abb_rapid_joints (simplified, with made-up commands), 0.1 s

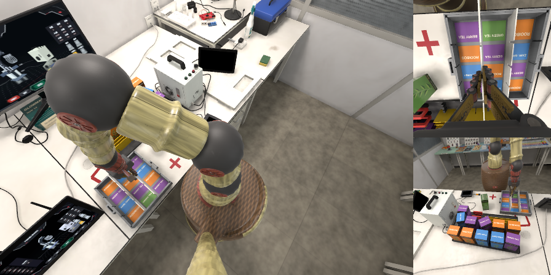R joints -22 8 37 112 -1 21 29, 427 158 122, 3 0 -100, 11 99 0, 2. Torso joints 234. Base. Camera 9 140 955, 23 -38 -89, -85 -53 0
MoveAbsJ [-21.9,7.6,37.5,112.0,-1.3,21.2,29.2], v10, fine, tool0;
g_MoveTo 2.0;
Set_torso [234.0];
Set_base [0.0,0.0,0.0];

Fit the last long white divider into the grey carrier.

MoveAbsJ [-22.0,7.9,37.6,111.9,-1.4,21.0,29.3], v20, fine, tool0;
g_MoveTo 0.0;
Set_base [0.0,-0.1,0.0];
